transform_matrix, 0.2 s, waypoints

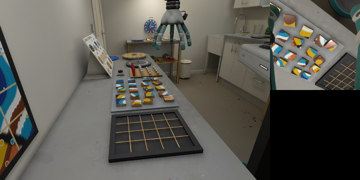R 472 -75 247, 0 0 -100, 0 100 0, 158, tips 0 -90 147, 85 -28 147, 53 73 147, -53 73 147, -85 -28 147. Camera 451 714 364, 23 -88 -41, -97 -24 -4
matrix: -1.000 0.000 -0.002 0.472 0.000 1.000 -0.001 -0.075 0.002 -0.001 -1.000 0.247; gripper: 0.158; thumb: 0.000 -0.090 0.147; index: 0.085 -0.028 0.147; middle: 0.053 0.073 0.147; ring: -0.053 0.073 0.147; little: -0.085 -0.028 0.147

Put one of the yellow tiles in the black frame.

matrix: -1.000 0.000 -0.001 0.472 0.000 1.000 -0.001 -0.075 0.001 -0.001 -1.000 0.231
